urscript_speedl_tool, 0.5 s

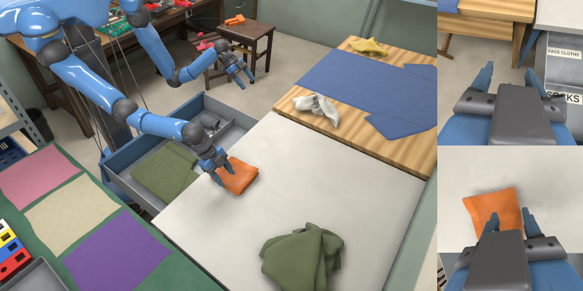R 0 846 646, 47 87 -18, -63 18 -75, 52. L 124 840 1253, 60 71 -38, -63 12 -76, 70. Base. Camera 1047, -2 72 69, 100 3 0

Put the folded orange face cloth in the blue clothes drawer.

speedl(in_tool([-0.008, -0.001, 0.039, 0.00, 0.00, 0.00]), a=5) # right
rq_move(115) # right
speedl(in_tool([0.000, 0.000, 0.000, 0.00, 0.00, 0.00]), a=5) # left
rq_move(64) # left
set_base([0.000, 0.000, 0.000])
